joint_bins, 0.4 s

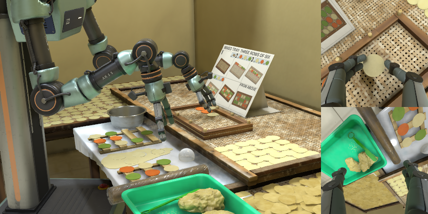R joints 3 6 117 6 -108 -87, 453 -259 228, 20 0 -98, 0 100 0, 126, tips 0 -75 146, 12 74 147, -12 74 147. L joints 8 15 84 16 -63 75, 579 334 126, 50 -1 -87, -19 -98 -10, 44, tips 0 31 145, 12 -26 146, -12 -34 147. Torso joints 497. Base. Camera 599 -1537 653, -12 96 -27, 99 11 -5

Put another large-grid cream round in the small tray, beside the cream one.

128 128 128 128 128 128 255 128 128 128 128 128 128 128 128 128 156 121 74 122 154 121 59 128 128 128 128 128 128 128 128 128 128 128 128 128
